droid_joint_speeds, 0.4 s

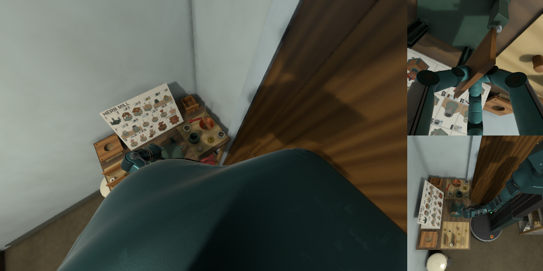R joints -23 3 103 -45 -101 -71, 456 58 932, 36 1 -93, -3 100 0, 3, tips 0 -14 152, 6 4 149, -6 4 149. Torso joints 811. Base. Camera 83 -35 1686, 38 -25 -89, -55 -84 0

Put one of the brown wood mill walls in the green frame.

[0.01, -0.01, -0.02, 0.01, 0.03, 0.01, 0.95, 0.000, 0.000, 0.000, 0.001, 0.000, 0.003, 0.000, 0.000, 0.000, 0.000, 0.000, 0.000, 0.000]
